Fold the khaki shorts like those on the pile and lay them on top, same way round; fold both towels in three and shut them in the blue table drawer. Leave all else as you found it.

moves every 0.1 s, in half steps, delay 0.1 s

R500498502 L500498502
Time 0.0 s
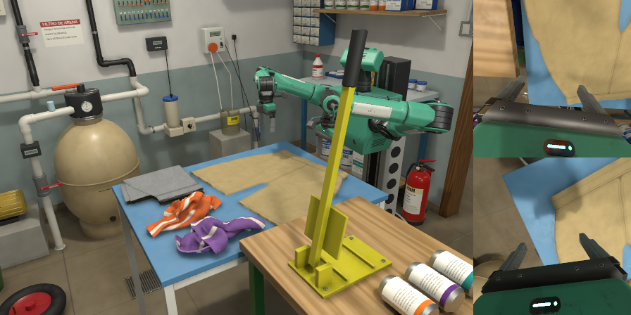C524 R527656684500600500538500407110e530612777 L576648572500600501463499593110e668610567

R500496502 L500494502
R503486504e500490498 L503484504e496488501
R503474504e500476498 L503472504e496474501
R503460504e500466498 L503460504e496462501
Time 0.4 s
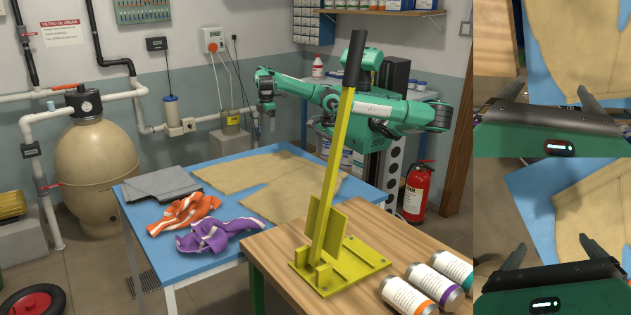C524 R527653684500600500538500407110e530610777 L576645572500600501463499593110e668608567

R500454502e499462496 L501452504e494458501
R500450502e499458496 L500448502e494456501
R500450502e500458498 L500450502e494456501
R503456504e500460498 L500456502e494458501
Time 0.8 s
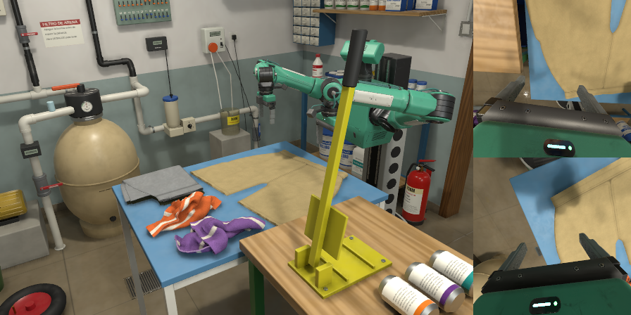C524 R527643684500600500538500407110e531600777 L576635572500600501463499593110e667599568

R503458504e500462498 L501456504e494458501
R501460504e498464498 L503460504e496460501
R500458502e499462496 L503458504e496460501
R500460502e499464496 L500460502e496460499
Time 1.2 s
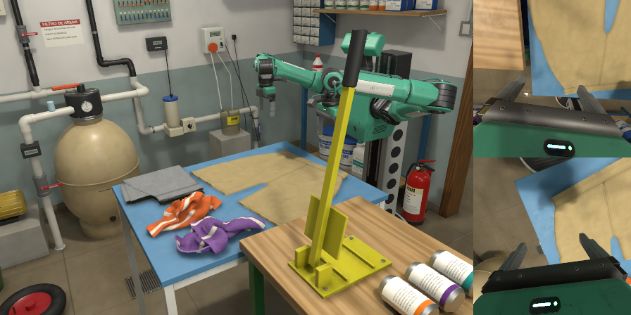C524 R527635684500600500538500407110e531594777 L576627572500600501463499593110e667592568

R502460502e498462498 L500458502e494458499
R501456504e500458498 L501454504e496456501
R501460504e500462498 L503458504e496458501
R501458504e500464498 L503458504e496460501
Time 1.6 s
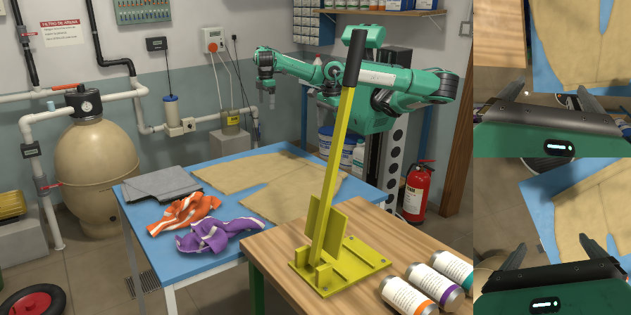C524 R527626684500600500538500407110e531585777 L576618572500600501463499593110e667583568

R502460502e497464496 L500460502e494462499
R502458502e499460496 L500458502e494458499
R502458502e500460498 L501456504e496456501
R501462504e498464498 L503462504e496460501
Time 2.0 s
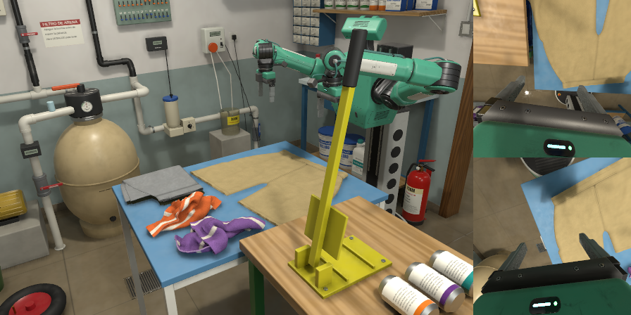C524 R527617684500600500538500407110e531574777 L576608572500600501463499593110e667572568

R501474504e498472498 L503472504e496466499
R501486504e498484498 Le496480499
L500494502
hold
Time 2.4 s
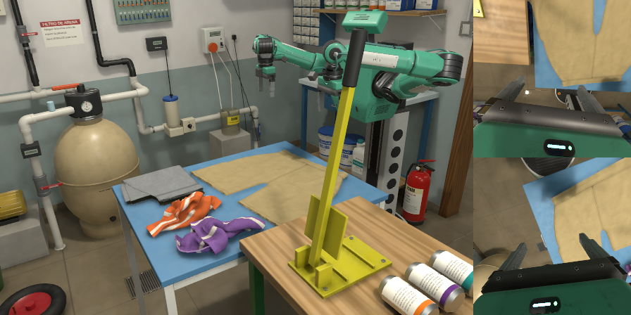C524 R527614684500600500538500407110e530570777 L576605572500600501463499593110e668568567

hold
hold
hold
B499497503
B498489509
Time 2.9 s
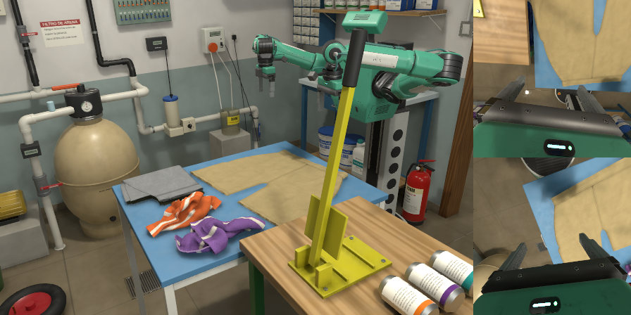C524 R527613684500600500538500407110e530570777 L576605572500600501463499593110e668568568

B497478518
B495468527
B494459535
B493451541
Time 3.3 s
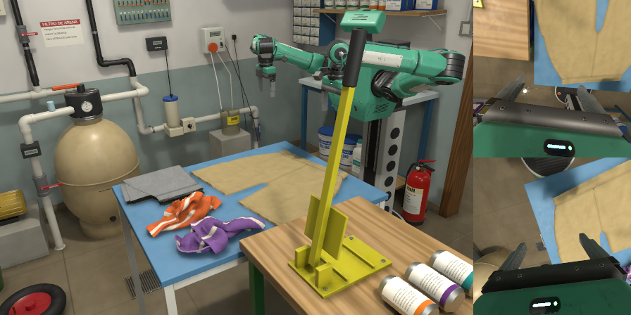C524 R528614685500600500542500409110e526570779 L581605576500600501458499591110e673567576

B493444547
B492439552
R500500502 B492435556
B492433556
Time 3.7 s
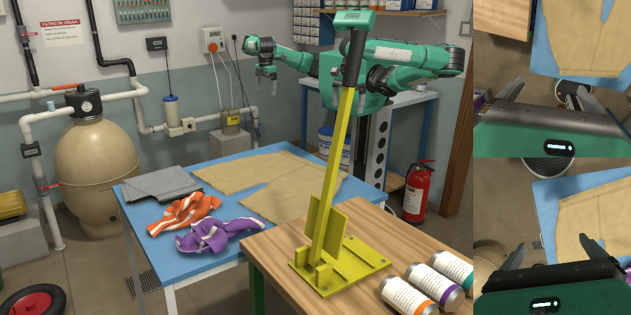C524 R528613691500600500556500417110e510570783 L598605591500600501444499583110e691568609

B492431558
B492433557
B492435555
B492440551
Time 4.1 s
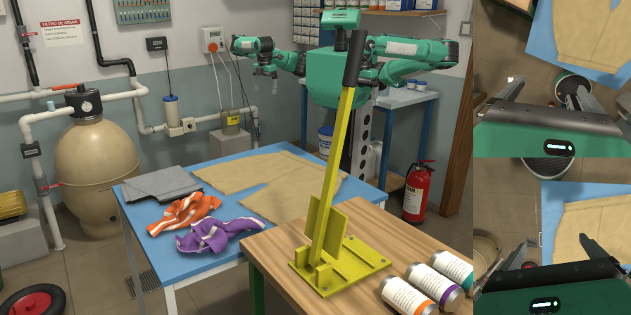C524 R527614696500600500568500427110e497570784 L612605608500600501433499574110e699568635

B492445546
B493452541
B494460534
B496471525
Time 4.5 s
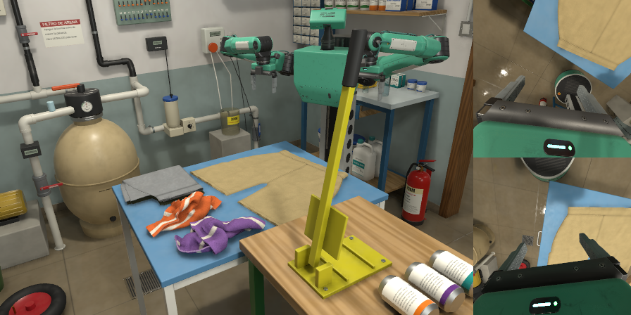C524 R526614700500600500578500438110e482570783 L623605627500600501422499563110e706568669

B497480517
B499490509
hold
hold
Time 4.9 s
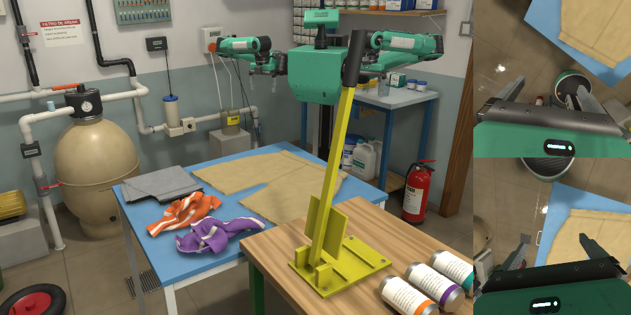C524 R525614702500600500581500441110e479570782 L625605632500600501419499559110e706568676

hold
hold
hold
hold
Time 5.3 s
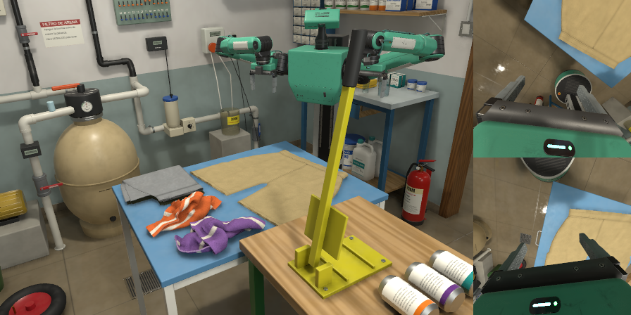C524 R526614701500600500581500441110e479570782 L626605631500600501419499559110e706568676

hold
hold
hold
B500497503
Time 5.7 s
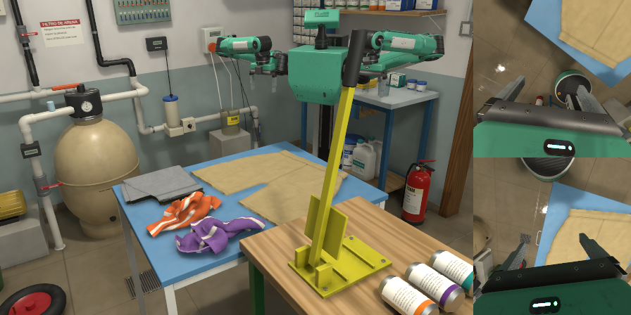C524 R525614701500600500581500441110e479570782 L625605632500600501420499559110e706568676

B501492507
B501487512
B502482516
B502476520
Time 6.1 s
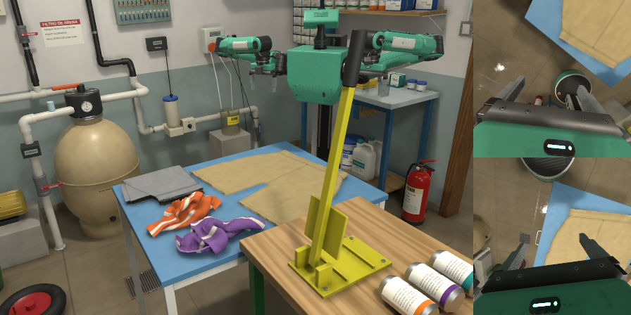C524 R525613701500600500582500443110e477570781 L626605633500600501418499558110e706568679

B503472524
B504468528
B505463532
B505458537
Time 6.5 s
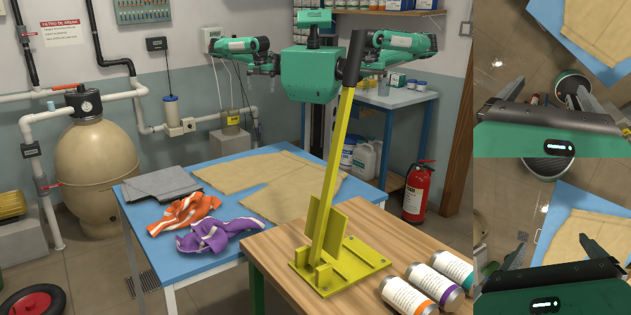C524 R522613700500600500586500449110e469570777 L628605640500600501415499552110e704568691

B505454540
B506451543
B507447547
B507443550
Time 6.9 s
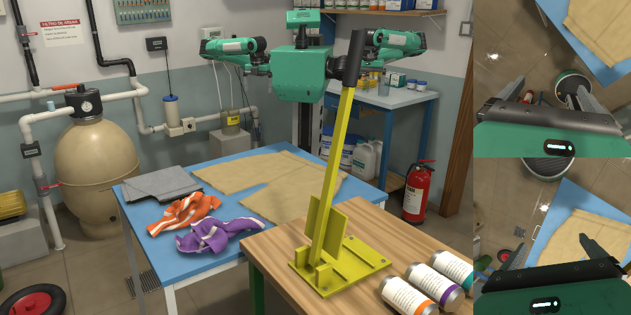C524 R519613699500600500591500459110e456570768 L631605651499600501409499542110e700568711

B508440552
B509438555
B509435558
B509433559
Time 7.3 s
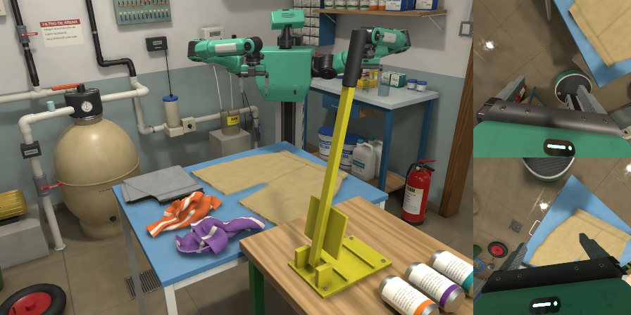C524 R514613696500600500597500474110e441570755 L632605667499600500404499527110e691568737

B510430561
B510428563
B510427565
B511426565
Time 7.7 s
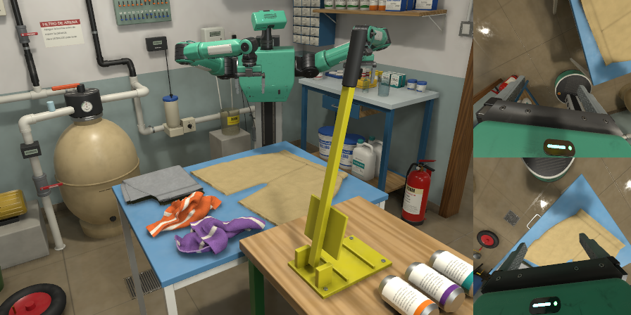C524 R509613692500600500600500492110e427570737 L630605685499600500400499509110e676568764

B512425566
B511425566
B511425566
B511424567
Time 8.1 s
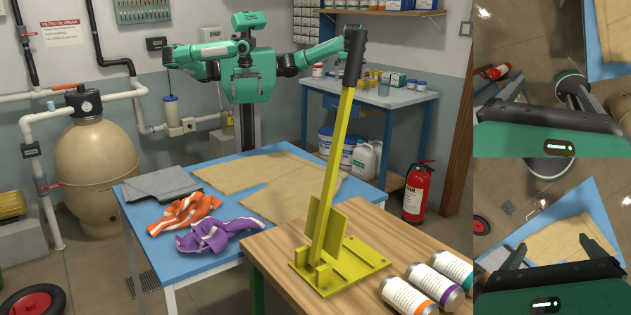C524 R504614686500600500599500514110e413570708 L624605705499600500401499487110e648568796

B511425566
B510427565
B510428563
B510429562
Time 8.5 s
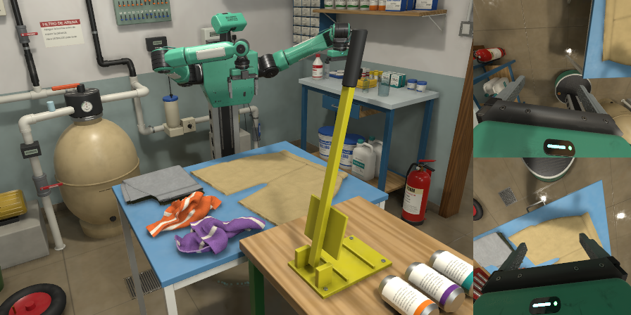C524 R500613680500600500594500533110e407570684 L615605722499600500405499468110e621568816

B510432560
B510434559
B509437556
B508439553
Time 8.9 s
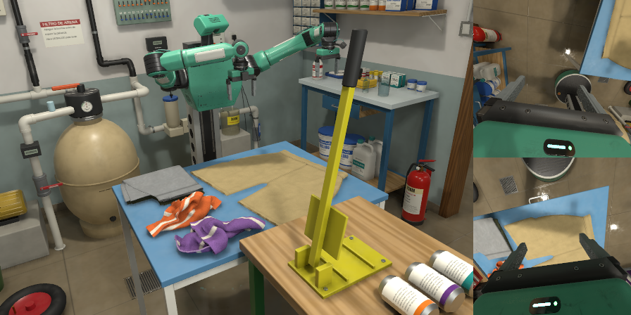C524 R499614673500600500587500549110e406570662 L603605736499600500413499451110e593568829

B507442551
B507446547
B506450544
B506453541
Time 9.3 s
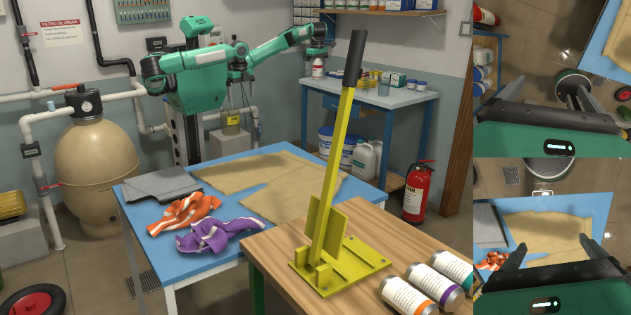C524 R498613669500600500580500561110e408570647 L593605744499600500420499440110e575568835

B505457538
B505462534
B504466530
B503470526
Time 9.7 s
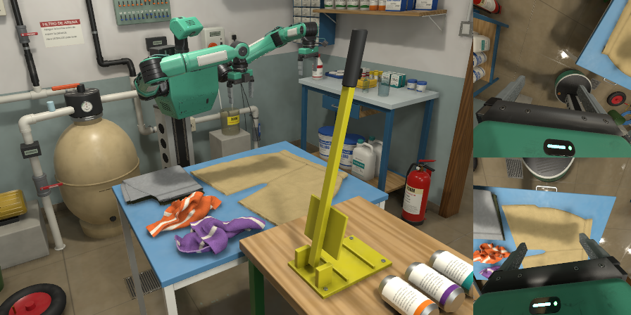C524 R498614664500600500571500570110e411570630 L583605751499600500428499430110e551568839

B502475521
B502481517
B502486513
B501490509
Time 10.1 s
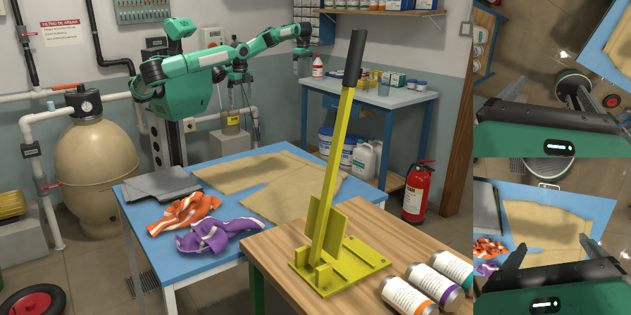C524 R498613662500600500567500574110e413570625 L578605754499600500432499427110e543568839

hold
hold
hold
hold
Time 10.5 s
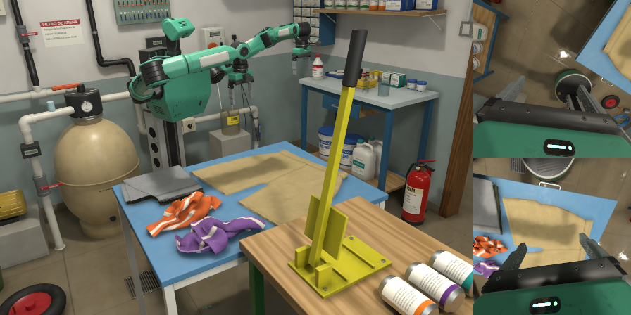C524 R498614662500600500566500575110e414570623 L577605754499600500433499425110e541568839

hold
hold
R487510497 L489510486
R478524494498502498494 L482526473498502498494
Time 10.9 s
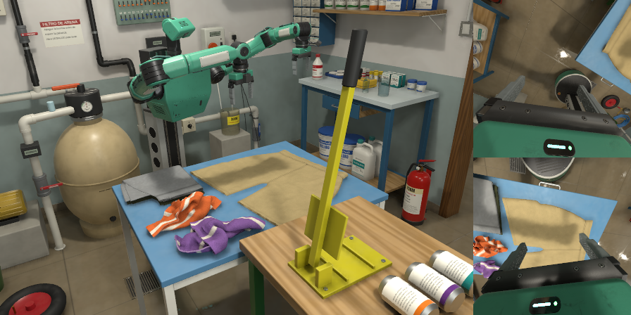C524 R499614662500600500566500575110e414570623 L577605755499600500433499425110e541568839

R467536488497504496500 L475540458497504496500
R460544486495504495493 L471548447495504495495
R458548484495504495500 L468554441495504495500e512500469
R458550486497504496496 L468554441495504495496e511496465
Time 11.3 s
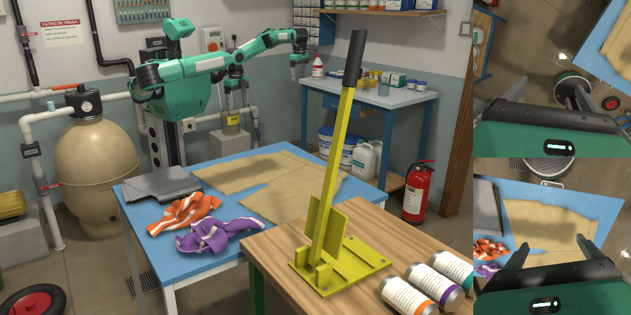C524 R493621660502600497568501573100e408573619 L573613746501600498432499427099e543569836

R459550488497504496500 L468554443495504495500
R458550486495502497495 L468554443495504495496
R458548486495504495500 L468556443495504497500
R456550486495504495496e460520484 L468556443495504497496
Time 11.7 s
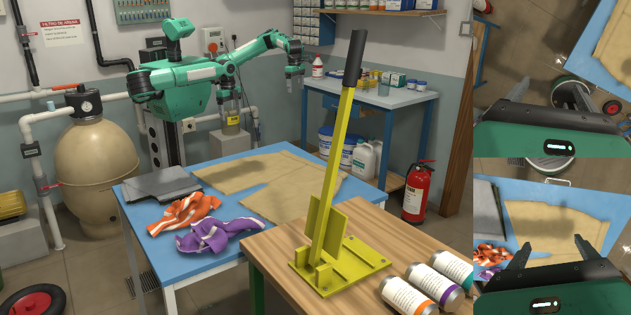C524 R485632657505600494570501572091e400578615 L567626734505600495430499429091e545569829

R458548486497504496500e460518486 L468554443495504495500
R458548486497504496496 L468552443495504495496
R458550486495504497500 L468554443495504495500e511502443
R458550486495504497496 L470554443495504495495e510502441
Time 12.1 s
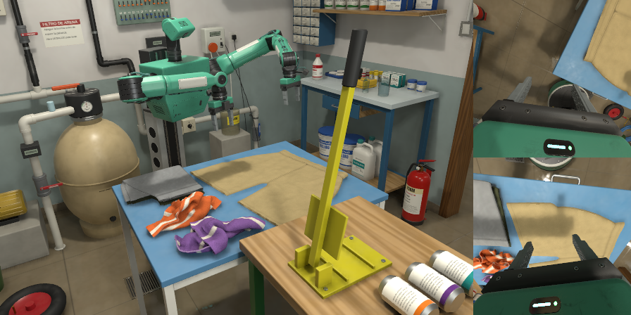C524 R476643653508599491572500570083e391583611 L560638722507599491428499431083e548570819

R458548486495504497500 L468554445495504495500e510508439
R459548488495504495496 L468556445495504497496e510510437
R459548488495504495500 L470554445495504497500
R459548488497504496496 L470554443495502495496
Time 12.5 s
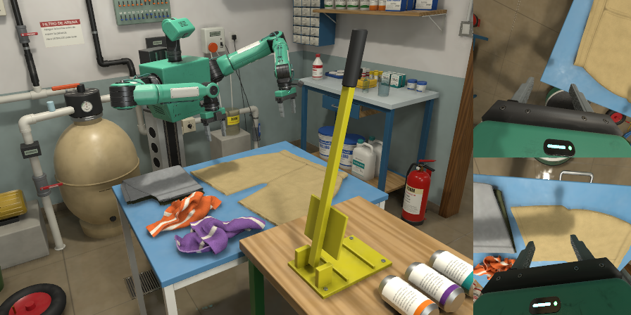C524 R468654650510599488574501567075e382588609 L554650710510599488426500433074e550570806

R459550488497504496500 L470554443495502495500
R460548486495504497495 L470554445495504495496
R458550486495502497500 L468554445495504495500e500520431
R461548488495502495496 L468554445495504495496e498522429
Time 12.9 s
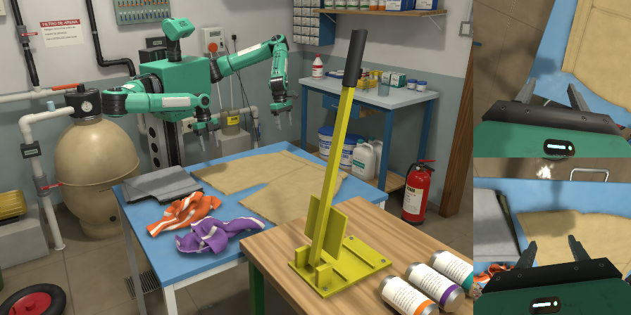C524 R459665647513598485576500565066e373594608 L548663697513598485424500435066e551574792

R459548488495504495500 L470556445495504497500e496526429
R461546488495504497500 L471552447495504497500e495530436
R467538490497504496500 L477542458495504497500e493524446
R478526494 L484528471495502497500
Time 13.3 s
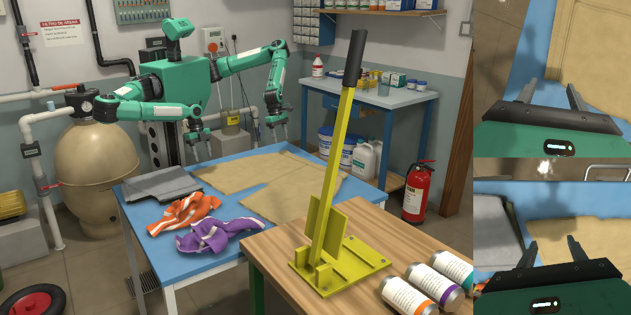C524 R451675644515597481577500563062e364600608 L542675685515597482423500437062e550579777

R490510500 L491512487
R496500503498500500500 L496502499500500500497
L501498504500500500500
R500498502
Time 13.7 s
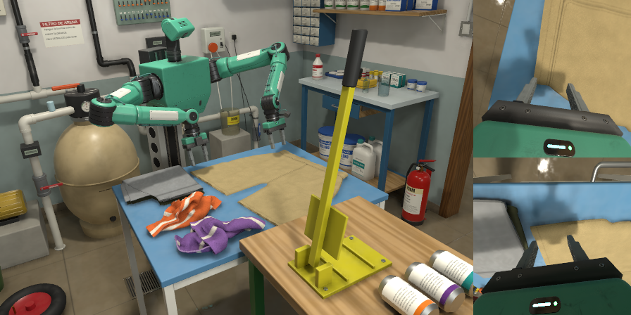C524 R448679643516597480578500563062e361602608 L539679681516597480422500437059e550581772

hold
hold
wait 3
R499496504 L499496504
hold
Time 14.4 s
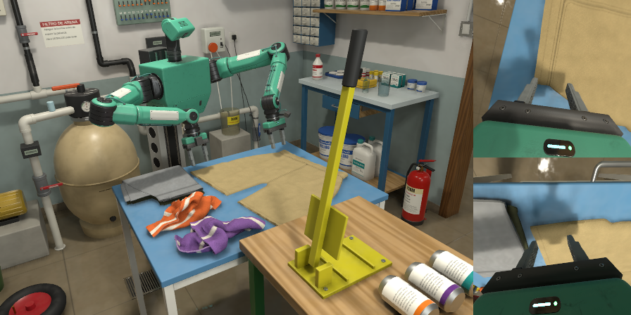C524 R448679643516597480578500563062e361602608 L540679681516597480422500437059e550581772

hold
hold
R500506502 L500506502
R500514502 L501514504
R498524502 L501524504
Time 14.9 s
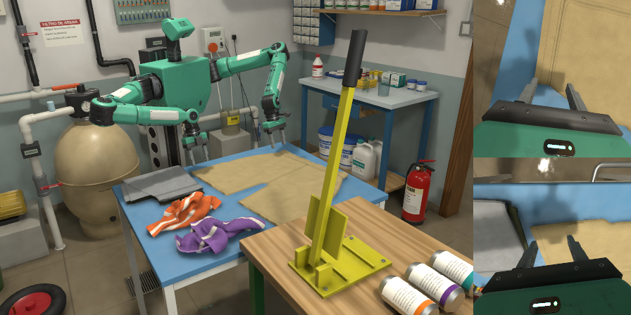C524 R448679643516597480578500563062e361602608 L540679681516597480422500437059e550581772

R499528504 L501528504e508534498
R501530504 L499532504e511546502
R501530504 L499530504e508540500
R498522502 L498524502e503524495
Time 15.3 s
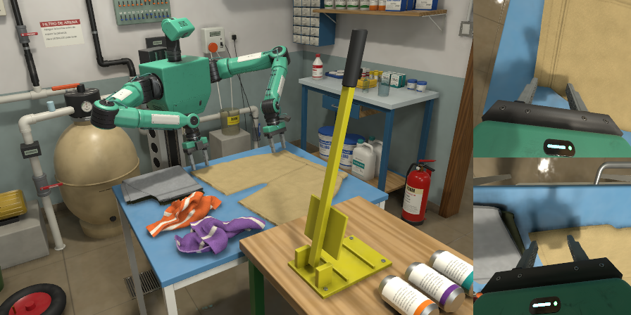C524 R448686643516597480578500563062e363606608 L540686682516597480422500437059e552589772

R498514502 L498514502
R498508502 L498506502
R498502502500500500497
hold
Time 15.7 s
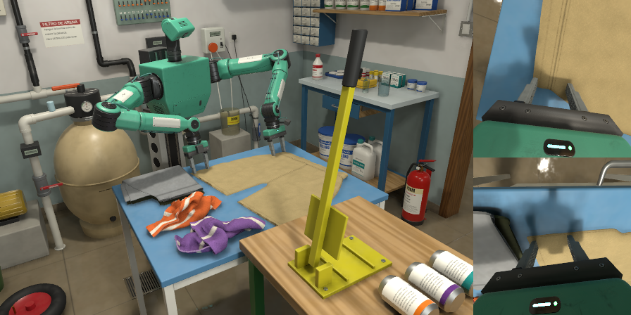C524 R448689644516597480578500563062e364607608 L540689682516597480422500437059e552590772

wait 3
R498504502 L500502500
hold
L498504502
hold
hold
R500506502500500500496 L498504500500500500496
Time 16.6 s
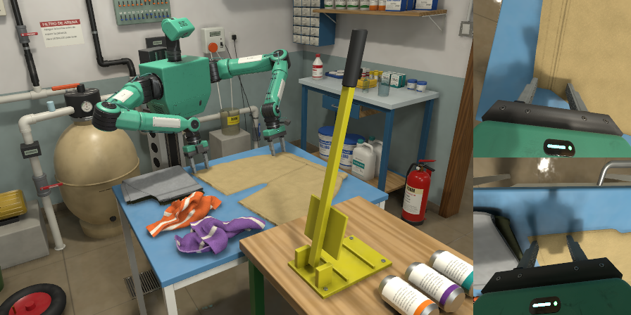C524 R448689644516597480578500563059e364607608 L540689682516597480422500437059e552591772

R501506504500500500490 L498504500500500500490
R503506505 L498502498
R503506505502500500490 L496502499502500500490
R503506505502500500490 L495504497502500500490
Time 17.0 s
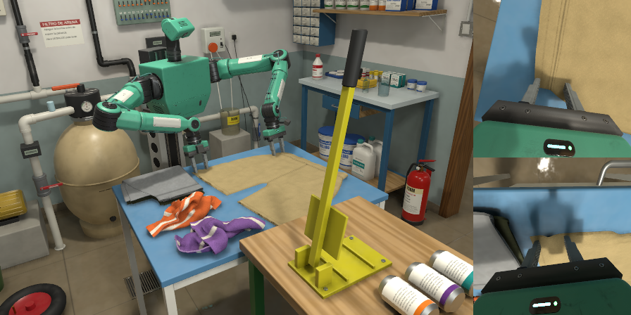C524 R449689644516596479578500562041e365607607 L539689681516597479422499437041e552591771

R503506505500500500495 L496502499500500498495
R506506507 L494502499
R506506507502500500492 L496504499500500500493
R505506505e512496500 L493502497
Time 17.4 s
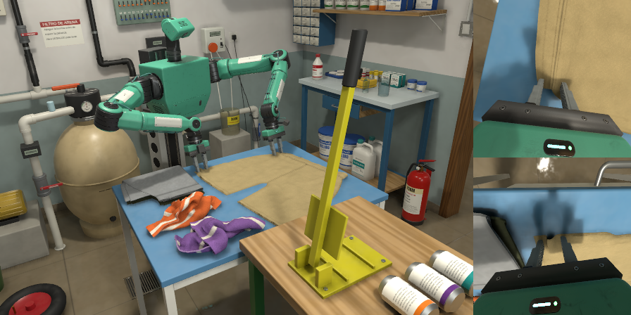C524 R450689645516596479578500562035e366607607 L538689681517596479422500437035e551591771

R503506505500500500493e514496499 L495502497502500500493
R503506505 L495504497
R504506507502500500493 L495502497500500500493
R506506507 L493502497
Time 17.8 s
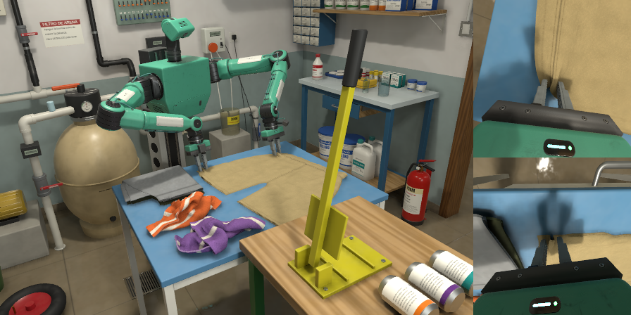C524 R451689646516596479578500562015e368606607 L537689680516597480422500437015e551591769

R506506507500500500494 L493502497500500500494
L493502497
R503506505502500500495 L495502497500500500497
R506506507502500500495 L493502497
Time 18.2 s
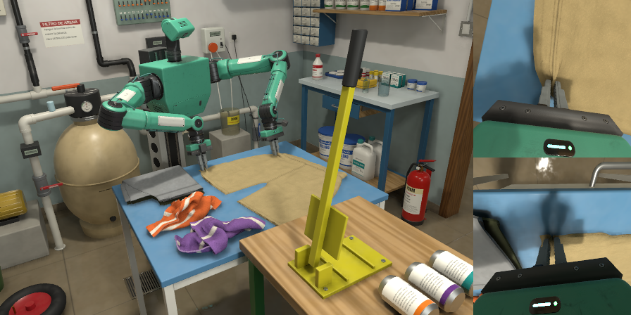C524 R452689646517596479578500562006e370606607 L536689679516597480422500437004e551591769

L493502497
R503506505
L496502501
R501506504500500500490 L496502501500500500490
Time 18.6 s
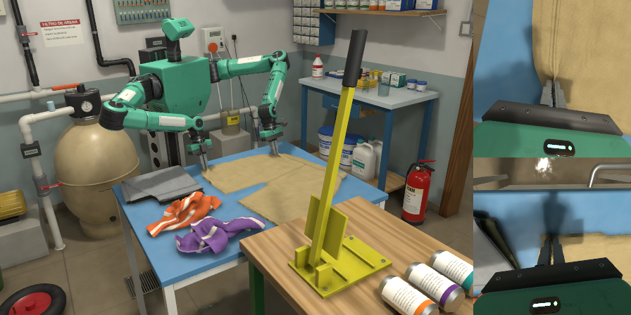C524 R453689647517596480578500562006e371607607 L535689678516597480422500437004e550591768

hold
hold
hold
R499498504 L498494502
R497488507 L497486507
